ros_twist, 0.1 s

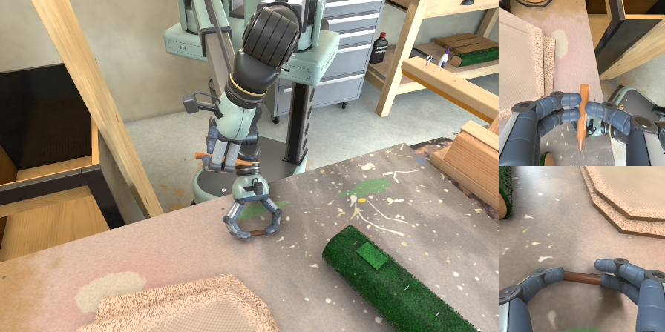R 683 327 8, 59 41 -70, 67 -73 14, 42, tips 0 -31 131, 12 24 129, -12 31 131. L 725 252 262, 14 -38 -92, -82 -57 11, 4, tips 0 12 129, 12 -9 131, -12 -9 131. Camera 1084 498 657, -65 -31 -69, -42 91 0

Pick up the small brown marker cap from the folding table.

right_twist: {linear: {x: -0.034, y: -0.030, z: 0.006}, angular: {x: 0.00, y: 0.00, z: 0.00}}
right_gripper: {position: 0.026}
right_thumb: {thumb_x: 0.000, thumb_y: 0.000, thumb_z: 0.000}
right_index: {index_x: 0.000, index_y: -0.018, index_z: 0.004}
right_middle: {middle_x: 0.000, middle_y: 0.000, middle_z: 0.000}
left_twist: {linear: {x: 0.000, y: 0.000, z: 0.000}, angular: {x: 0.00, y: 0.00, z: 0.00}}
left_gripper: {position: 0.000}
left_thumb: {thumb_x: 0.000, thumb_y: 0.000, thumb_z: 0.000}
left_index: {index_x: 0.000, index_y: 0.000, index_z: 0.000}
left_middle: {middle_x: 0.000, middle_y: 0.000, middle_z: 0.000}
